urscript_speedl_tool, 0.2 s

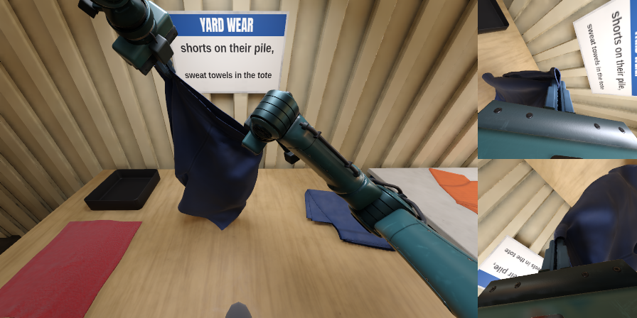R 55 198 430, -1 57 82, -58 66 -47, 3. L -177 25 457, -2 58 81, 58 -66 48, 3. Base. Head 0 32. Camera 1421, 0 53 85, 100 0 0

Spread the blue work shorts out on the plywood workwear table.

speedl(in_tool([0.003, -0.081, -0.041, -0.16, 0.05, -0.53]), a=5) # right
rq_move(253) # right
speedl(in_tool([0.011, -0.061, 0.016, 0.13, -0.15, -0.51]), a=5) # left
rq_move(255) # left
set_base([0.000, 0.000, 0.00])
set_head([0.00, 0.00])
